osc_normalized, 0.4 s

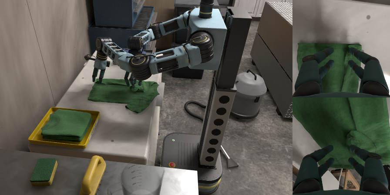R 395 136 65, 0 25 -97, -47 -86 -22, 36, tips 19 -26 131, 19 26 131, -19 27 131, -19 -26 131. L 611 95 59, 26 0 -97, 9 -100 2, 35, tips 19 26 131, 19 -25 131, -19 -26 131, -19 26 131. Base. Camera 193 1212 764, 10 -80 -59, -99 -13 1

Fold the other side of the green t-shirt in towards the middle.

[-0.002, 0.016, 0.139, -0.059, 0.009, -0.028, 0.35, 0.000, 0.000, 0.000, 0.000, 0.000, 0.000, 0.000, 0.000, 0.000, 0.000, 0.000, 0.000, -0.055, 0.110, 0.145, -0.008, 0.041, 0.000, 0.36, 0.000, 0.000, 0.000, 0.000, 0.000, 0.000, 0.000, 0.000, 0.000, 0.000, 0.000, 0.000, 0.000, 0.000, 0.000]
